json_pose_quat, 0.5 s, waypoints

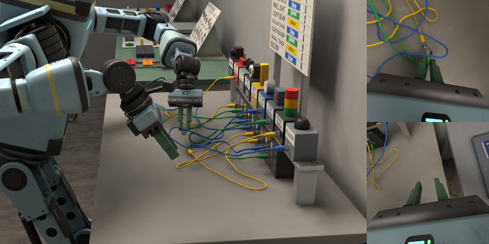R 344 -519 193, 56 0 -83, 1 -100 1, 33. L 415 -21 64, -9 -56 -82, -99 16 0, 13. Base. Camera 276 -1615 649, 8 94 -33, 100 -8 0
{"right": {"position": [0.344, -0.519, 0.193], "rotation": [0.004, 0.957, 0.006, 0.291], "gripper": 0.033}, "left": {"position": [0.415, -0.021, 0.064], "rotation": [0.227, 0.617, -0.728, 0.194], "gripper": 0.013}, "base": [0.000, 0.000, 0.000]}

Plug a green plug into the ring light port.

{"right": {"position": [0.344, -0.518, 0.192], "rotation": [0.004, 0.957, 0.006, 0.289]}, "left": {"position": [0.438, 0.017, 0.134], "rotation": [0.171, 0.779, -0.556, 0.233], "gripper": 0.000}}
